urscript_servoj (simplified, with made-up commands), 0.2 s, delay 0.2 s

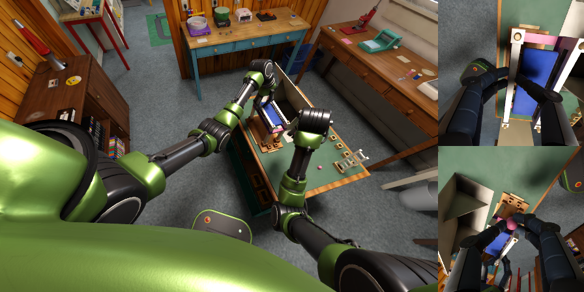R joints -9 15 126 -22 -92 -153, 571 -188 269, 22 3 -97, -88 44 -19, 9, tips 0 -14 145, 12 12 147, -12 12 146. L joints -17 50 58 23 -78 145, 732 -24 216, -5 2 -100, 58 -81 -5, 8, tips 0 14 145, 12 -11 146, -12 -11 146. Torso joints 627. Base. Camera 98 19 835, 47 15 -87, 30 -96 0
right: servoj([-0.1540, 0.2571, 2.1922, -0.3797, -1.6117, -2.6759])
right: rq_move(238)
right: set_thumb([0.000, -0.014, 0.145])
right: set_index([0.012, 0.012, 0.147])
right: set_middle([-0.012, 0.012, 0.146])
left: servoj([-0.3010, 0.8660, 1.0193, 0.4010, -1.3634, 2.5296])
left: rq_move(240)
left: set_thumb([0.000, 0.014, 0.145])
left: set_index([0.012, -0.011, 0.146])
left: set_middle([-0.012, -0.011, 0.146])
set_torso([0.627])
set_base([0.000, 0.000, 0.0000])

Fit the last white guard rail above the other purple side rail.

right: rq_move(255)
right: set_thumb([0.000, -0.005, 0.142])
right: set_index([0.012, 0.006, 0.144])
right: set_middle([-0.012, 0.003, 0.143])
left: servoj([-0.3015, 0.8590, 1.0175, 0.4018, -1.3539, 2.5263])
left: rq_move(255)
left: set_thumb([0.000, 0.007, 0.142])
left: set_index([0.012, -0.004, 0.144])
left: set_middle([-0.012, -0.004, 0.143])
set_base([0.000, 0.000, -0.0002])
